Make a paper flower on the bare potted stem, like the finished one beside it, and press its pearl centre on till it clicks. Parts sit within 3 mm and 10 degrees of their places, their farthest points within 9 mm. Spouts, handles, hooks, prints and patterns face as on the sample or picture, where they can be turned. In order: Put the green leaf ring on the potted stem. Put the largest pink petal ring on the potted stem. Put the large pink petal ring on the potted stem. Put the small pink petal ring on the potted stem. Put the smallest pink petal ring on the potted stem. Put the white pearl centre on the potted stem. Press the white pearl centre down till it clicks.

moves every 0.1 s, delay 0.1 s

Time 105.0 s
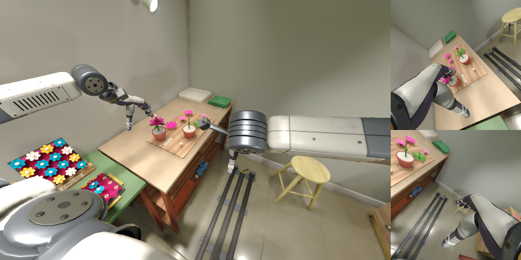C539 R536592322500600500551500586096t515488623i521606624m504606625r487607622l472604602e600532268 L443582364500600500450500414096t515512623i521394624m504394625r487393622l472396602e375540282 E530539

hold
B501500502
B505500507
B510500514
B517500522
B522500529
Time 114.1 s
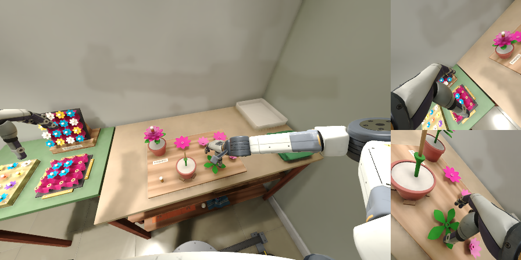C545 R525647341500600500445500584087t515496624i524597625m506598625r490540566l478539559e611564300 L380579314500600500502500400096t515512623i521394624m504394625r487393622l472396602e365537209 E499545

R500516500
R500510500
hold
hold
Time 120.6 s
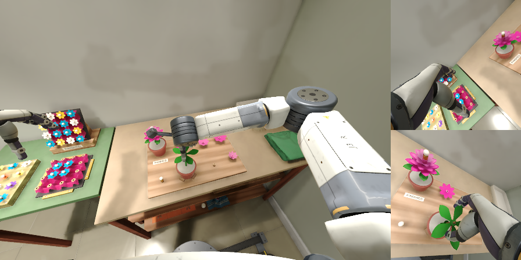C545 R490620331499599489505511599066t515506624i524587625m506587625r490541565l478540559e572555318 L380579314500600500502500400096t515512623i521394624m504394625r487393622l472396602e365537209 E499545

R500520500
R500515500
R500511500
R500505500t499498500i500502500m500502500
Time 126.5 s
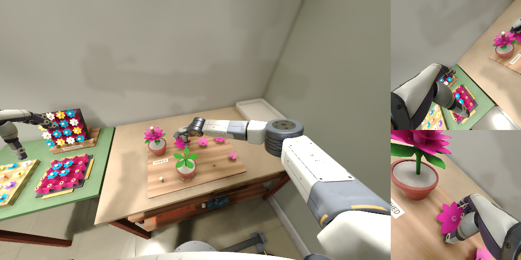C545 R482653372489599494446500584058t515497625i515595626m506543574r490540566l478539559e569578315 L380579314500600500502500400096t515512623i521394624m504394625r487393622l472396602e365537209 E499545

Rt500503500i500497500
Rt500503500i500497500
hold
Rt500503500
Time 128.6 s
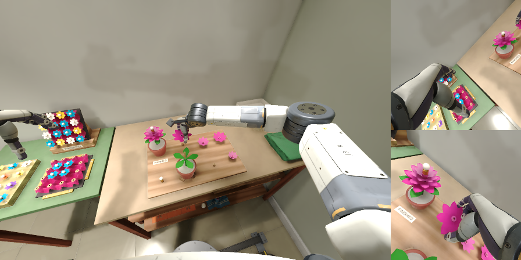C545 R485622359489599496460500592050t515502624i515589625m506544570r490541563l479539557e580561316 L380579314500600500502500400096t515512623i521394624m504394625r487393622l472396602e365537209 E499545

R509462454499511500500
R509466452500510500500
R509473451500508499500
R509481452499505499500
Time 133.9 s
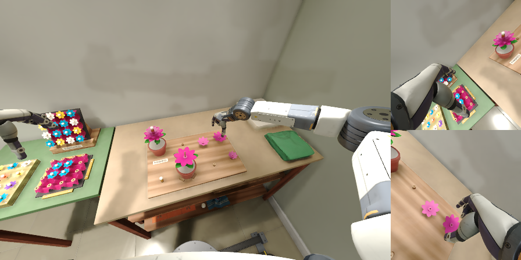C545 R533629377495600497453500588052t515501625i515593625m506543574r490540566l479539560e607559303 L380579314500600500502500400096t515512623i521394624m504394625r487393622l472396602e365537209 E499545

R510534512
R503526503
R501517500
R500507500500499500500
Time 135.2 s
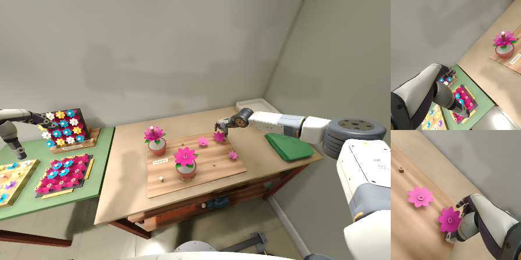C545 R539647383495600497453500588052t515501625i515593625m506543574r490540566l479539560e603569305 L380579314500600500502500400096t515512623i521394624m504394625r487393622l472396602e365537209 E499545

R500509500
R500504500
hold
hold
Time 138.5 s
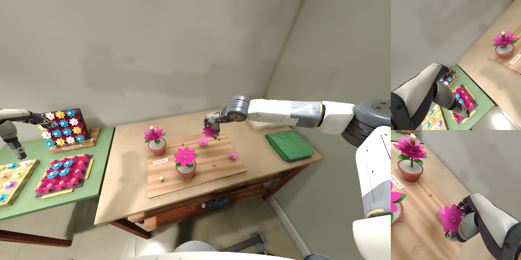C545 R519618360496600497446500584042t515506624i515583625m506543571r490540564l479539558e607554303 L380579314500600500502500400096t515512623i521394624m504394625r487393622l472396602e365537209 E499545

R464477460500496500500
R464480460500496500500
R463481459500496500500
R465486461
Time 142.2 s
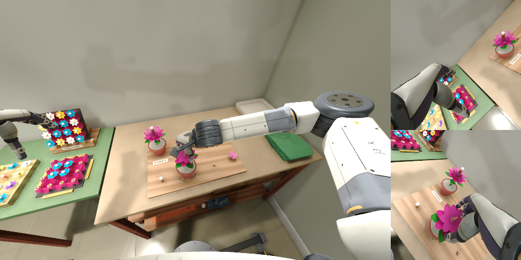C545 R490618328496600497440500580051t515501624i515592625m506543574r490540566l479539559e589554313 L380579314500600500502500400096t515512623i521394624m504394625r487393622l472396602e365537209 E499545

R502484503
R505482509
R510486520501502500500t500506500i500496500
R517495534501505499500
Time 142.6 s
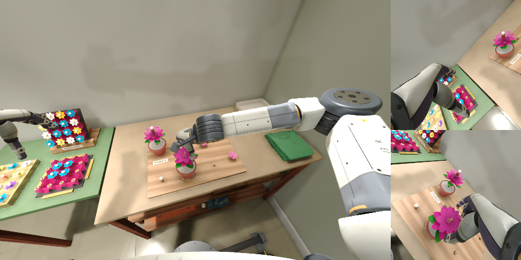C545 R491613331496600497440500580056t515498624i515595625m506543574r490540566l479539559e592551312 L380579314500600500502500400096t515512623i521394624m504394625r487393622l472396602e365537209 E499545

R522505544501508499500t500506500i500496500
R525512549501509498500t500505500i500496500
R525518548501509498500i500496500e505505498
R524521548501509498500t500501500i500499500
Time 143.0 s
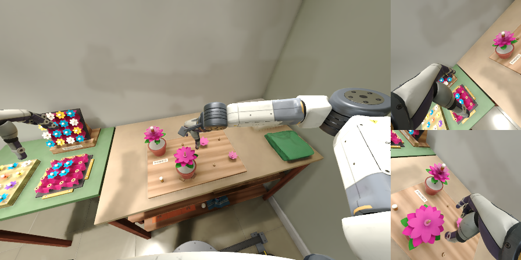C545 R498614345497600498447500585047t515504624i515591626m506543574r490540566l479539559e594552311 L380579314500600500502500400096t515512623i521394624m504394625r487393622l472396602e365537209 E499545

R523525546501509499500t500504500i500498500m500500499r500500499l500500499
R522529543501509499500t500501500i500498500m500500501r499500500l501500500
R520534539502507499500t500503500i500497500m500500499r500500499l500500499
R516539532501504499500t500499500i500499500m500500501r500500501l500500501
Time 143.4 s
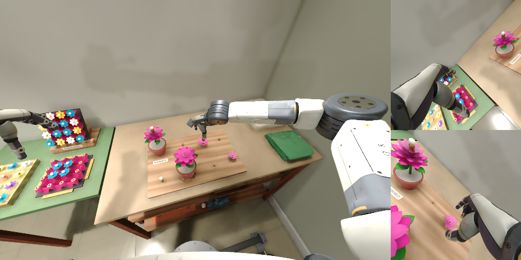C545 R508623363499600499458500591042t515508624i515587625m506543574r490540565l479539559e594556311 L380579314500600500502500400096t515512623i521394624m504394625r487393622l472396602e365537209 E499545

R512540522
R506536511
R502528504
R500519501
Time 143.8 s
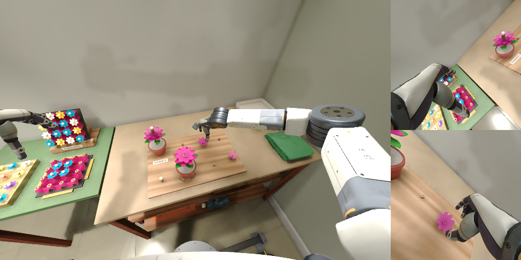C545 R513638373500600499461501592042t515507624i515586626m506543575r490540566l478539560e592564311 L380579314500600500502500400096t515512623i521394624m504394625r487393622l472396602e365537209 E499545

R500511500
hold
hold
hold
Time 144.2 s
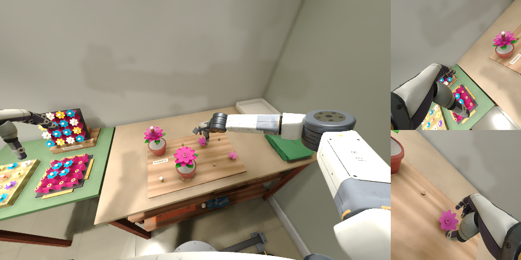C545 R513644373500600500461500592042t515507624i515586626m506543575r490540566l478539560e591567312 L380579314500600500502500400096t515512623i521394624m504394625r487393622l472396602e365537209 E499545

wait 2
R500504500
R500509500
R500515500
R499516500
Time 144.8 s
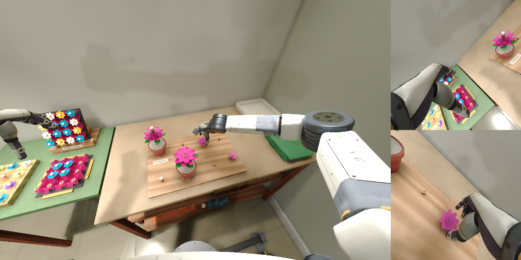C545 R513645373500600500461500592043t515507624i515586626m506543575r490540566l478539560e591568312 L380579314500600500502500400096t515512623i521394624m504394625r487393622l472396602e365537209 E499545

R499514500
R500509500
R501504500
hold
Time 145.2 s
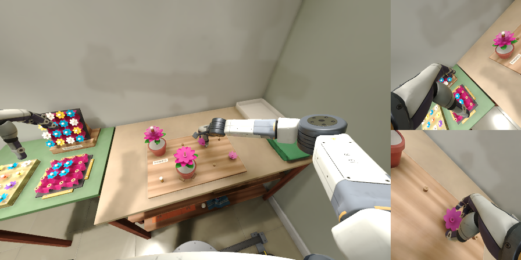C545 R513651373500600500461500592043t515507624i515586626m506543575r490540566l478539560e589571311 L380579314500600500502500400096t515512623i521394624m504394625r487393622l472396602e365537209 E499545

R500500500
Rt500505500i500496500
hold
Rt500505500i500496500
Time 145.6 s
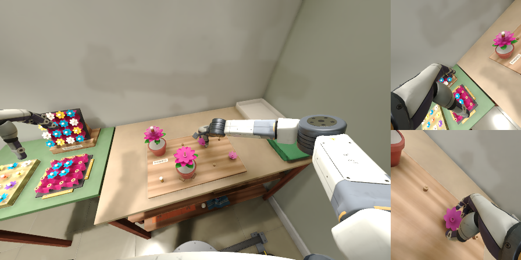C545 R513651373500600500461500592038t515510624i515584626m506543575r490540566l478539560e589571312 L380579314500600500502500400096t515512623i521394624m504394625r487393622l472396602e365537209 E499545

Rt500499500i500499500
Rt500501500i500498500m500500498r500500499l501500499
Rt500502500i500497500m500500499l501500500
Rt500502500i500498500m500500499l500500499
Rt500502500i500498500m500500501l500500501
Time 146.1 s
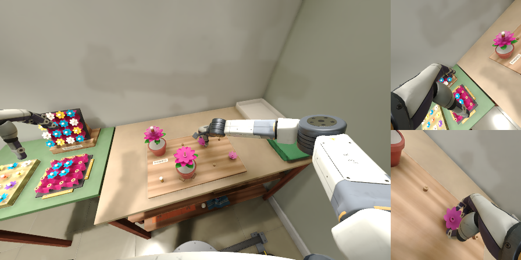C545 R513651373500600500461500592035t515512624i515581626m506543574r490540566l479539559e589571312 L380579314500600500502500400096t515512623i521394624m504394625r487393622l472396602e365537209 E499545

Ri500498500m500500499l500500499
Rr500500499
Rt500503500i500497500m500500498r500500498l500500498
Rm500500498
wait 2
R500496500
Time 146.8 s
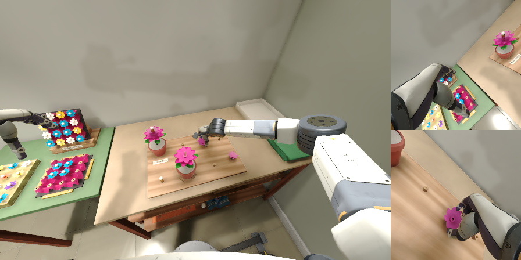C545 R513651373500600500461500592033t515513624i515579626m506544571r490540564l479539558e589571312 L380579314500600500502500400096t515512623i521394624m504394625r487393622l472396602e365537209 E499545

R500491500r500501499l500500499
R499479498
R497469495500501500500
R493458486500502500500
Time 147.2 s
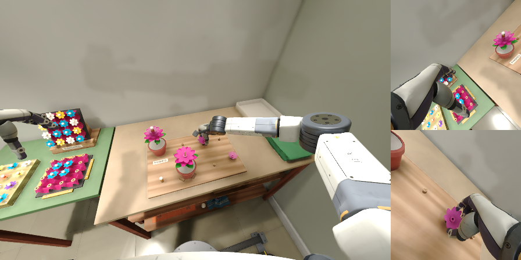C545 R512644372500600500461500592033t515513624i515579626m506544571r490541563l478539557e591567311 L380579314500600500502500400096t515512623i521394624m504394625r487393622l472396602e365537209 E499545

R489453477500504500500
R484452469500505499500
R481455465500505499500e498474503
R479459461500505500500e494476503
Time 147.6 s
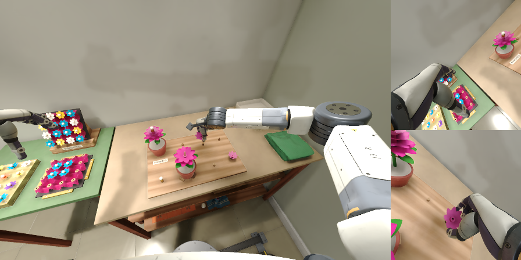C545 R507625362500600501467500594033t515514624i515579626m506544571r490541563l478539557e592558312 L380579314500600500502500400096t515512623i521394624m504394625r487393622l472396602e365537209 E499545

R478461458500505500500e490477504
R478465456499505500500e486480505
R477468455499504500500r500500501e481481506
R477472454499503500500l501500501
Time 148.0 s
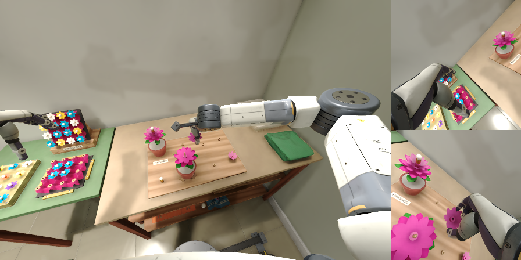C545 R498612345500600501473499596033t515514624i515579626m506544571r490541563l478539557e588550313 L380580314500600500502500400096t515512623i521394624m504394625r487393622l472396602e365537209 E499545

R478478456499502499500t500501500m500500501
R482489463i500499500
R485498472500501500500
R491506484m500500501r500499501
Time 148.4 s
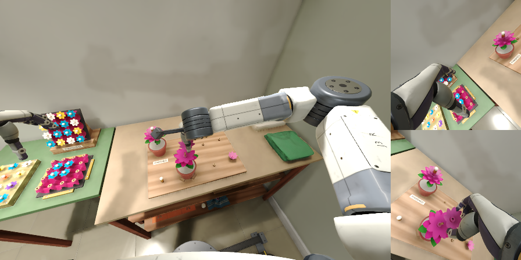C545 R491606330500600501476500597033t515514624i515579626m506543572r490541564l479539558e580546316 L380580314500600500502500400096t515512623i521394624m504394625r487393622l472396602e366537209 E499545

R497510494l500500501
R500508499
hold
hold
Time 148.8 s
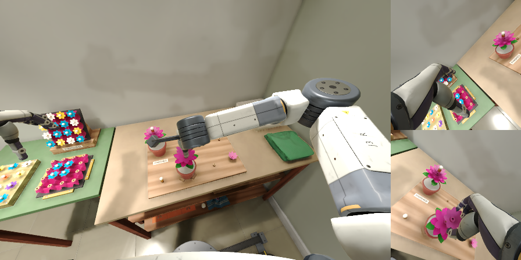C545 R490609328500600500476500597033t515514624i515579626m506543573r490540565l479539559e578548316 L380580314500600500502500400096t515512623i521394624m504394625r487393622l472396602e365537209 E499545

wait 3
R500502501
R500503501
R500505500
R500505500
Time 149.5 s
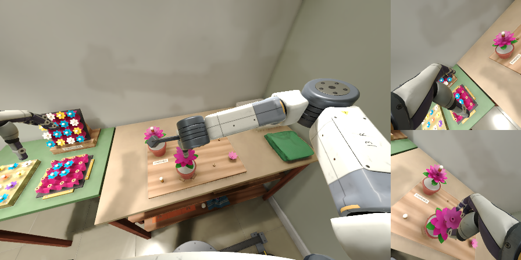C545 R490609328500600500476500597033t515514624i515579626m506543573r490540565l479539559e578549316 L380580314500600500502500400096t515512623i521394624m504394625r487393622l472396602e365537209 E499545

R500505500
R500506500
R500509500
R500512499
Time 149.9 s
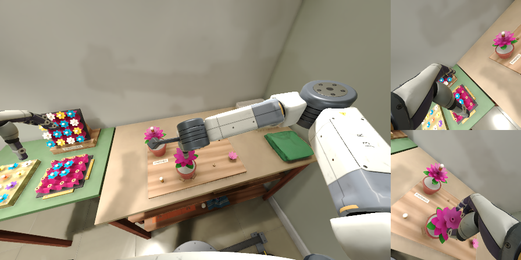C545 R490611328500600500476500597033t515514624i515579626m506543573r490540565l479539559e578549316 L380580314500600500502500400096t515512623i521394624m504394625r487393622l472396602e365537209 E499545

R500511500m500500501
R500509500
R500504500t500501500i500499500m501500500
R500500500t500499500i500501500m500500499
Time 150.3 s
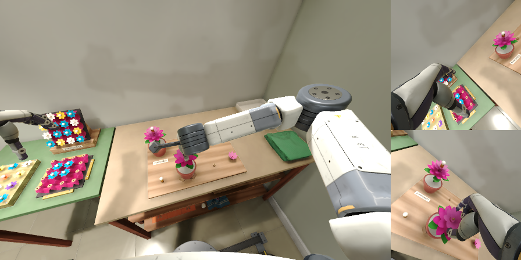C545 R490616328500600500476500597033t515514624i515579626m506543573r490540565l479539559e578552317 L380580314500600500502500400096t515512623i521394624m504394625r487393622l472396602e365537209 E499545

Rt500496500i500504500
Rt500494500i500506500
Ri500506500m500500501r500500501
Rt500498500i500503500l500500501
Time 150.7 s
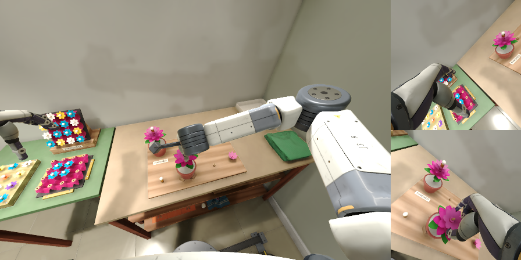C545 R490615328500600500476500597039t515510624i515583626m506543572r490540565l479539559e578552317 L380580314500600500502500400096t515512623i521394624m504394625r487393622l472396602e365537209 E499545

hold
Rm500500501
hold
R500496500t500496500i500504500
R500490500
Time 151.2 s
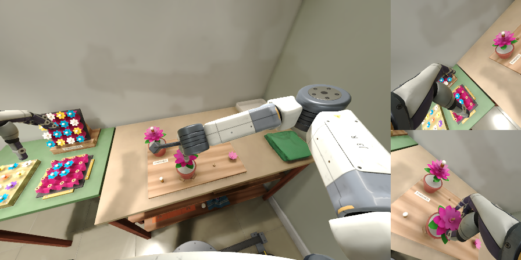C545 R490615328500600500476500597042t515508624i515586626m506543574r490540566l479539559e578552317 L380580314500600500502500400096t515512623i521394624m504394625r487393622l472396602e365537209 E499545

R503485501
R509486502
R521490507500499500500t500505500i500491500
R536498512
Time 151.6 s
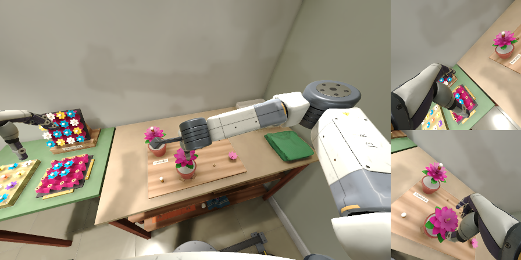C545 R492610329500600501476500597046t514505624i515589626m506543574r490540566l479539559e580549316 L380580314500600500502500400096t515512623i521394624m504394625r487393622l472396602e366537209 E499545

R548506517500499500500i500497500
R554511518500499500500t500504500i500498500
R555515518499498500500t501500500
R554517518t501501500i501496499m500500499r500500499l500500499
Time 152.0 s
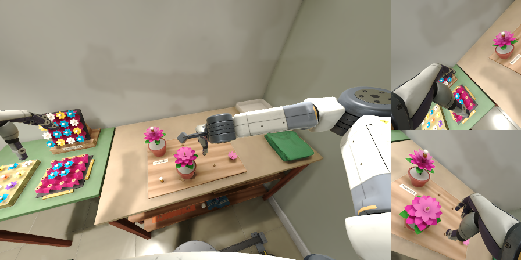C545 R513613336500600500474500596037t515511624i515581626m506543574r490540566l479539559e602551306 L380580314500600500502500400096t515512623i521394624m504394625r487393622l472396602e365537209 E499545

R553519518500498500500t500502500i500499500m500500501r499500500l500500501
R552521518t500503500i500498500m500500499l500500499
R552524517500498500500i500501500m500500501r500500501l500500501
R550527516
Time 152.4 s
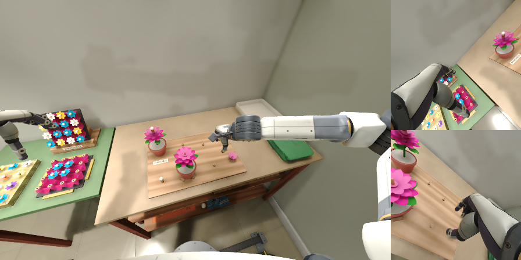C545 R532620342500600500472500596034t515512624i515579626m506543574r490540566l478539559e616554296 L380580314500600500502500400096t515512623i521394624m504394625r487393622l472396602e365537209 E499545

R546531515500499500500
R540536513
R530538510
R517537506e502512497
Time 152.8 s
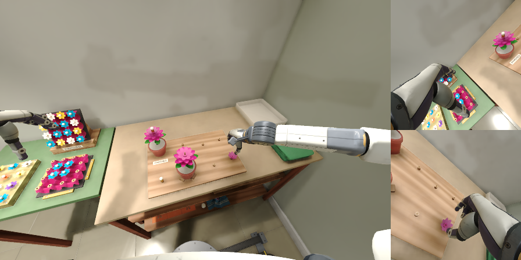C545 R550635348500600499470501595034t515513624i515580625m506543575r490540566l478539560e626560284 L380580314500600500502500400096t515512623i521394624m504394625r487393622l472396602e365537209 E499545

R506530503
R500520501
R499510500
hold
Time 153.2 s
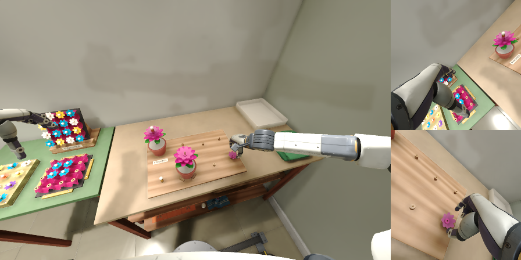C545 R552643349500600500470500595034t515513624i515580625m506543575r490540566l478539560e625563285 L380579314500600500502500400096t515512623i521394624m504394625r487393622l472396602e365537209 E499545

R500501500
hold
hold
hold
R500504499500499500500
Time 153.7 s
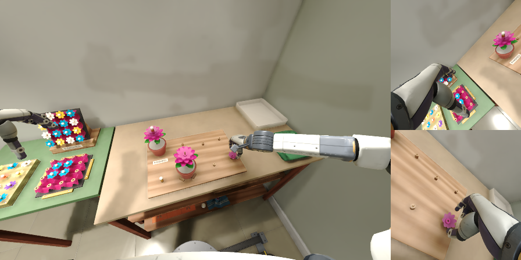C545 R552644349500600500470500595034t515513624i515580625m506543575r490540566l478539560e625563285 L380579314500600500502500400096t515512623i521394624m504394625r487393622l472396602e365537209 E499545

R501509499
R501514500
R500515501
R499513500
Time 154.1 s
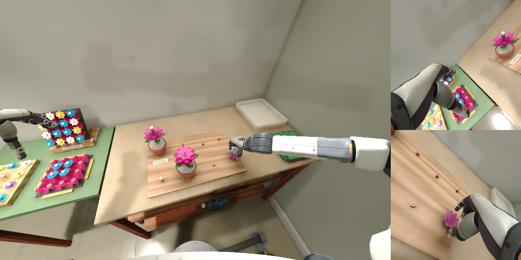C545 R552648349500600500469500595034t515513624i515580625m506543575r490540566l478539560e624565286 L380579314500600500502500400096t515512623i521394624m504394625r487393622l472396602e365537209 E499545

R500508500
R500504500
R500501500
hold
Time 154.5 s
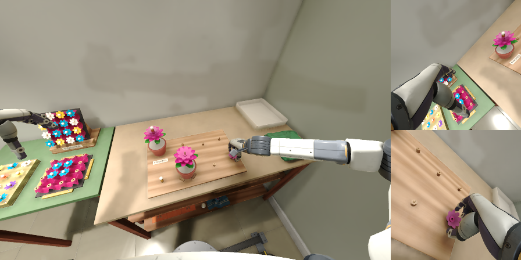C545 R552650349500600500469500595034t515513624i515580625m506543575r490540566l478539560e624566286 L380579314500600500502500400096t515512623i521394624m504394625r487393622l472396602e365537209 E499545

Rt500505500i500495500
hold
Ri500495500
Rt499500500i500499500
Rt500501500i500498500m500500499r500500499l501500499
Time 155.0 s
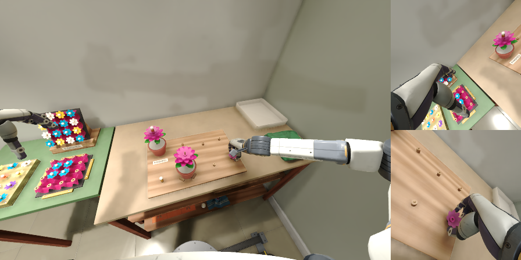C545 R552650349500600500469500595027t515518624i515575625m506543575r490540566l478539560e624566286 L380579314500600500502500400096t515512623i521394624m504394625r487393622l472396602e365537209 E499545

Rt500502500r499500500
Rt500502500i500498500r500500499
Rt500502500i500498500m500500498r500500499l500500499
Rr500501498
